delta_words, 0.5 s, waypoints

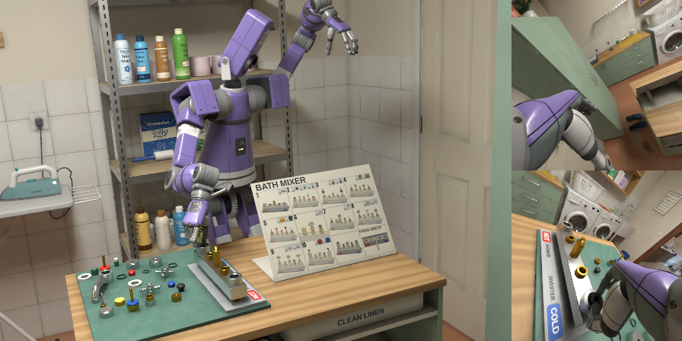R -208 616 1571, 0 100 0, -36 0 -93, 10, tips 18 29 106, 18 63 108, 6 45 66, -10 42 58. L 318 88 2166, 0 100 0, -63 0 78, 96, tips 15 12 123, 21 -106 124, 4 -106 125, -13 -107 122. Base. Camera 704, -2 24 97, 100 7 0

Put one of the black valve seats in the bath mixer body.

R right 0 ccw 1 open 1t500498500i500501500m500500500r500500500 L right 0 B500500500
